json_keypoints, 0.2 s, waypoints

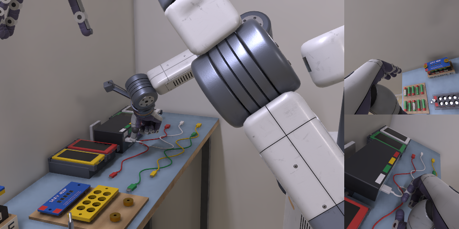R 428 -590 862, 24 -10 -97, -37 -93 1, 7, tips 18 31 107, 18 62 108, 6 43 74, -10 40 66, -21 39 59. L 529 -50 1260, 0 0 -100, -100 0 0, 96, tips 15 12 123, 21 -106 124, 4 -106 125, -13 -107 122, -28 -104 102. Base. Camera 364 593 1337, -3 -95 -32, -100 4 0
{"right": {"points": [399.3, -578.6, 978.0, 432.6, -578.0, 861.9, 422.8, -602.9, 862.0], "thumb": [17.6, 31.2, 106.6], "index": [17.9, 62.4, 108.2], "middle": [6.0, 43.5, 74.2], "ring": [-9.7, 40.2, 66.2], "little": [-21.3, 39.4, 59.2]}, "left": {"points": [528.9, -49.9, 1379.5, 470.9, -49.9, 1259.6, 586.9, -49.8, 1259.5], "thumb": [15.1, 12.0, 123.1], "index": [21.1, -105.7, 124.2], "middle": [4.0, -106.2, 125.3], "ring": [-12.5, -106.9, 121.5], "little": [-28.1, -104.4, 102.2]}, "base": [0.0, 0.0, 0.000]}

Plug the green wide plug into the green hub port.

{"right": {"points": [397.7, -561.2, 978.4, 429.5, -554.9, 862.1, 424.2, -581.0, 862.3], "thumb": [17.6, 30.9, 106.6], "index": [18.0, 62.5, 107.5], "middle": [6.0, 43.6, 74.5], "ring": [-9.7, 40.2, 66.3], "little": [-20.8, 39.6, 58.4]}, "left": {"points": [528.8, -50.0, 1379.6, 470.8, -50.0, 1259.6, 586.8, -49.9, 1259.6]}, "base": [0.2, -0.1, 0.001]}
